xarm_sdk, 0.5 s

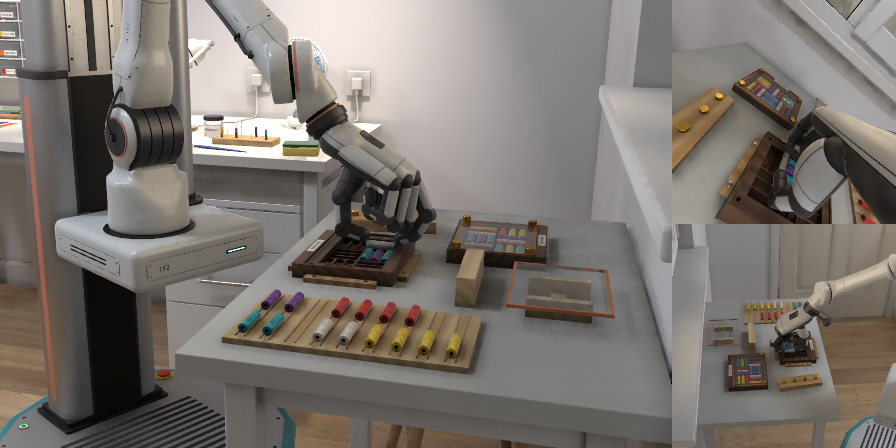R 570 87 20, -1 0 -100, 86 51 0, 20, tips 24 37 155, 24 95 157, 9 62 94, -15 60 83, -31 58 76. Base. Camera 1339 -787 377, -68 68 -27, 71 71 1
arm.set_servo_cartesian([570.0, 86.6, 20.3, -179.8, -0.3, 120.4])
arm.set_gripper_position(125)
arm.move_thumb(24.2, 37.3, 154.6)
arm.move_index(24.0, 94.8, 156.6)
arm.move_middle(9.1, 62.5, 93.9)
arm.move_ring(-14.5, 59.7, 83.4)
arm.move_little(-30.9, 57.8, 75.6)
base.move(0.0, 0.0, 0.0)

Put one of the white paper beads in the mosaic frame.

arm.set_servo_cartesian([571.2, 87.1, 15.8, -179.9, -0.2, 120.4])
arm.set_gripper_position(32)
arm.move_thumb(24.3, 40.4, 153.5)
arm.move_index(24.1, 91.8, 155.5)
arm.move_middle(9.1, 62.5, 93.1)
arm.move_ring(-14.7, 59.9, 82.6)
arm.move_little(-30.3, 58.1, 75.2)
